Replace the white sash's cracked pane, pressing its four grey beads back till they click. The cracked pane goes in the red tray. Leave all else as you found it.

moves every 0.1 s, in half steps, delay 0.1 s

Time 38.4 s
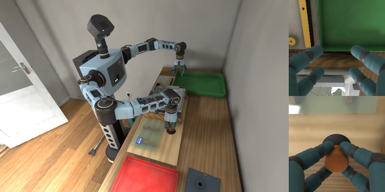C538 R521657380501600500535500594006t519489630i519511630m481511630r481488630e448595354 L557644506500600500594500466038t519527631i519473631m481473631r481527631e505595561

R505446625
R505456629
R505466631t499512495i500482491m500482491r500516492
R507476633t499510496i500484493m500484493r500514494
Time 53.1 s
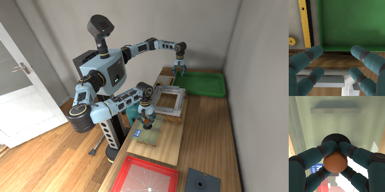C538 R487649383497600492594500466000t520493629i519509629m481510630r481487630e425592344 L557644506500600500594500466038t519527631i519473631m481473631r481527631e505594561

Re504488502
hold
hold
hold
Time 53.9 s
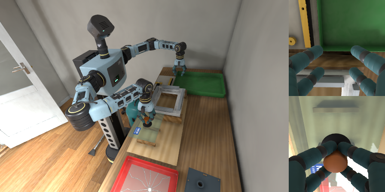C538 R487646384497600492594500466000t520493629i519509629m481510630r481487630e426590344 L557644505500600500594500466038t519527631i519473631m481473631r481527631e505594561

R550496592
R560496612
R564498621e616492564
R566498625e613490576
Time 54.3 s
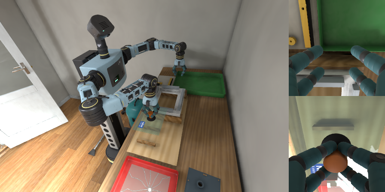C538 R495645397496600492594501466000t520493629i519509629m481510630r481487630e440589350 L558644505500600500594500466038t519527631i519473631m481473631r481527631e505594561

R566496625502500498500e606492585
R566496625e600496595
R566496625e591496602
R568496623
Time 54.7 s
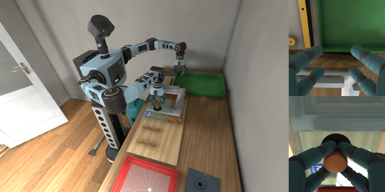C538 R506646418496600492594501466000t520493629i519509629m481510630r481487630e458587364 L558644506500600500594500466038t519527631i519473631m481473631r481527631e505594561

R568496623
R568496623
R564500621
R551518600
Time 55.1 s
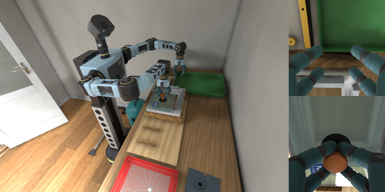C538 R518645438496600492594501466000t520493629i519509629m481510630r481487630e471588383 L558644506500600500594500466038t519527631i519473631m481473631r481527631e505594561

R537538573
R521552540e513526551
R509552517e506524526
R502534504e501512510
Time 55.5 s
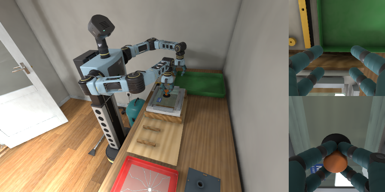C538 R525651453496600492594501466000t520493629i519509629m481510630r481487630e476592399 L558644506500600500594500466038t519527631i519473631m481473631r481527631e505594561

R498516498
hold
hold
hold
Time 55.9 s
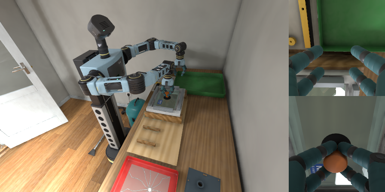C538 R526656454497600493594501466000t520493629i519509629m481510630r481487630e477593400 L558644506500600500594500466038t519527631i519473631m481473631r481527631e505594561

hold
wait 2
R494498496
hold
hold
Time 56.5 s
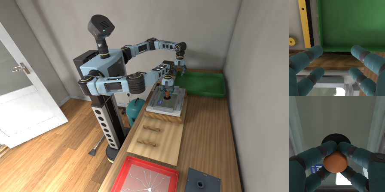C538 R526656453497600493594501466000t520493629i519509629m481510630r481487630e477593400 L558644506500600500594500466038t519527631i519473631m481473631r481527631e505594561

hold
R496496498
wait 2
R498502498
R498508498
R498512498
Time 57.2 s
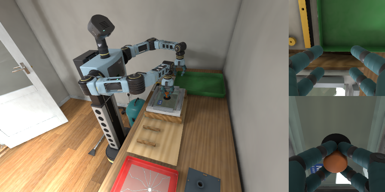C538 R526656453497600493594501466000t520493629i519509629m481510630r481487630e476593399 L558644506500600500594500466038t519527631i519473631m481473631r481527631e505594561

R496510498
R496508498
R494504496
R494502494
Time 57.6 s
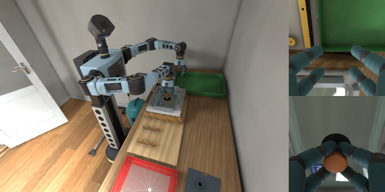C538 R526658453497600493594501466000t520493629i519509629m481510630r481487630e477594400 L558644506500600500594500466038t519527631i519473631m481473631r481527631e505594561

R495500492
hold
hold
hold
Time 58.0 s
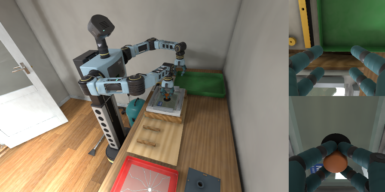C538 R525659452497600493594501466000t520493629i519509629m481510630r481487630e476595399 L558644506500600500594500466038t519527631i519473631m481473631r481527631e505594561

R496502496508500499500
R494502496514500495500
R493500491527500490500
R493498487537500487500
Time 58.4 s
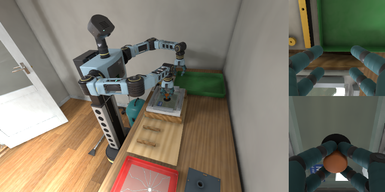C538 R525659452498600498594501466000t520493629i519509629m481510630r481487630e476595396 L558644506500600500594500466038t519527631i519473631m481473631r481527631e505594561

R491498483543500485500
R491498481543500485500
R493500485533500488500
hold
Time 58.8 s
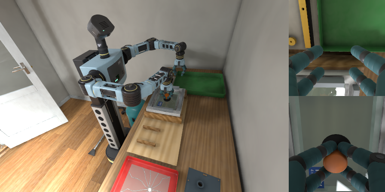C538 R525658450506598520594501467000t520492629i519509630m481509629r481487630e472598383 L557644506500600500594500466038t519527631i519473631m481473631r481527631e505594561

hold
hold
hold
hold
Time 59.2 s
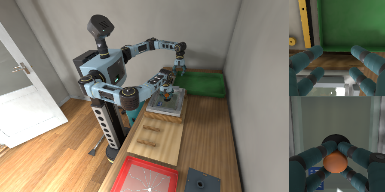C538 R525658450508596526594501467000t520493629i519509630m481509629r481487630e469600378 L558644506500600500594500466038t519527631i519473631m481473631r481527631e505594561

R496488500498500500500
R498470500492500503500
R499448490477500508500e518454533 Le502500496
R500438472463500513500
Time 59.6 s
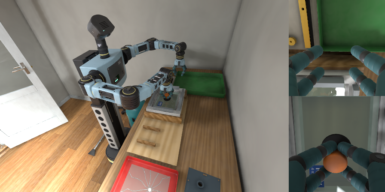C538 R525655449507597523594501467000t520493629i519509630m481509629r481487630e470599379 L558644506500600500594500466038t519527631i519473631m481473631r481527631e505594561

R497450434461500513500t498509496i500484492m500484492r500517492
R493466399469500512500t498510495i500482491m500482491r500520491
R489482371479502507500t498511494i500481490m500480490r500521490
R488490359e461490431
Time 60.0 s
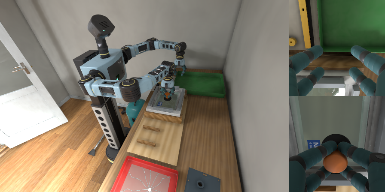C538 R524648438500600503594501466000t520492629i519509630m481510629r481487630e471591382 L558644506500600500594500466038t519527631i519473631m481473631r481527631e505594561

R488496357494500502500e453494427
R488500359e451496430
R487508363498500502500
R487516363
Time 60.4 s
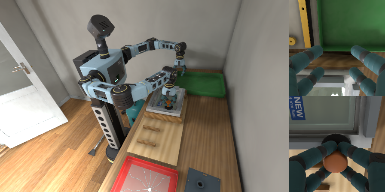C538 R523647414499600500594501466000t520493629i519509630m481510630r481487630e463590370 L558644506500600500594500466038t519527631i519473631m481473631r481527631e505594561

R487528365t498508496i500484492m500484492r500517492
R487540367t498506497i500488494m500487494r500514494
R487552371t498508496i500485492m500485492r500516492
R488562377t498507497i500487494m500487494r500514494e460522469
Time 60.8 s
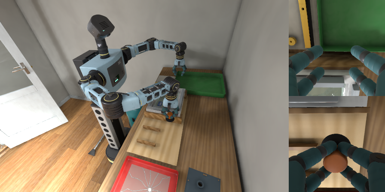C538 R522652392499600500594501466001t520492629i519509630m481510630r481487630e454592359 L558644506500600500594500466038t519527631i519473631m481473631r481527631e505594561

R490574387t498508496i500485492m500484492r500517492
R491582399t498510495i500483491m500482491r500519491
R491588431t498511495i500481490m500480490r500521490
R495584462
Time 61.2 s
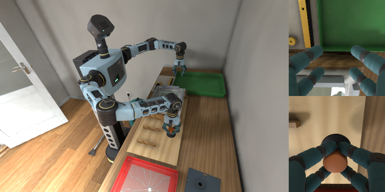C538 R521665373498600500594502466000t520492629i519509629m481510630r481487630e448597355 L557644506500600500594500466038t519527631i519473631m481473631r481527631e505594561

R497568486
R498546498
R498524502
Rt498509496i500485492m500484492r500518492
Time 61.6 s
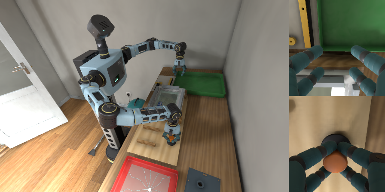C538 R521676370498600500594501466000t520492629i519509629m481509630r481487630e448602355 L558644506500600500594500466038t519527631i519473631m481473631r481527631e505594561

Rt498506497i500488494m500487494r500514494
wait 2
Rt499505498i500490495m500490495r500512495
R496498500t499495500i500501499m500500499r500502498
R496496500t499485501i500514501m500513501r500491500
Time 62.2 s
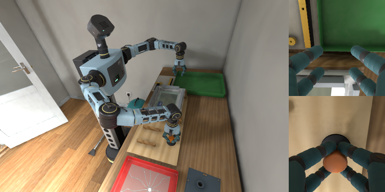C538 R521677370499600499594501466001t520492629i519509629m481510630r481486630e448603355 L558644506500600500594500466038t519527631i519473631m481473631r481527631e505594561

Rt499482502i500518502m500517502r500487501
R498494500t499482502i500519502m500518502r500486502
Rt499491501i500511501m500510501r500491501
Rt499497500i500504500m500504500r500496500
